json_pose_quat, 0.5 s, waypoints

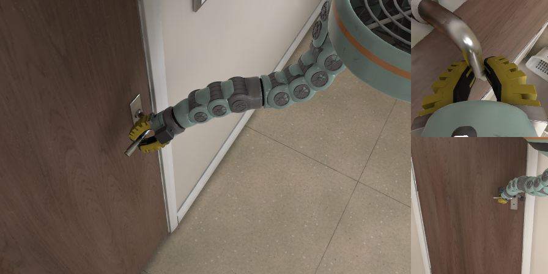R 593 337 1023, 62 54 -57, -68 1 -73, 15. Camera 151 793 2011, 26 -47 -84, -86 -51 2
{"arm": {"position": [0.593, 0.337, 1.023], "rotation": [0.457, -0.699, 0.543, -0.086], "gripper": 0.015}}

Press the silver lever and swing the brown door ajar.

{"arm": {"position": [0.592, 0.338, 1.016], "rotation": [0.429, -0.717, 0.539, -0.106], "gripper": 0.005}}
